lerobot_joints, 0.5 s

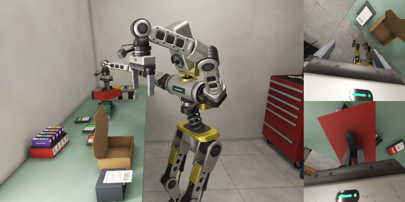R joints -30 102 35 50 -85 100 -54, 325 -684 229, 0 0 -100, 36 -93 0, 16. L joints 142 25 -131 49 -47 111 -165, 488 276 453, 0 0 -100, 0 -100 0, 110. Torso joints 441. Base. Camera 822 923 635, -47 -83 -30, -86 50 -3
{"right_j1.pos": -30.1, "right_j2.pos": 101.5, "right_j3.pos": 35.0, "right_j4.pos": 50.0, "right_j5.pos": -85.1, "right_j6.pos": 99.8, "right_j7.pos": -54.3, "right_grip.pos": 14, "left_j1.pos": 142.4, "left_j2.pos": 24.6, "left_j3.pos": -131.0, "left_j4.pos": 49.2, "left_j5.pos": -46.6, "left_j6.pos": 110.7, "left_j7.pos": -164.7, "left_grip.pos": 100, "t1.pos": 440.6, "forward.pos": 0.0, "left.pos": 0.0, "turn_left.pos": 0.0}

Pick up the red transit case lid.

{"right_j1.pos": -29.4, "right_j2.pos": 101.3, "right_j3.pos": 35.0, "right_j4.pos": 50.6, "right_j5.pos": -85.5, "right_j6.pos": 100.2, "right_j7.pos": -54.5, "right_grip.pos": 7, "left_j1.pos": 142.6, "left_j2.pos": 25.1, "left_j3.pos": -131.0, "left_j4.pos": 49.6, "left_j5.pos": -46.7, "left_j6.pos": 110.7, "left_j7.pos": -164.7, "left_grip.pos": 100, "t1.pos": 440.7, "forward.pos": 76.2, "left.pos": 11.2, "turn_left.pos": 16.7}
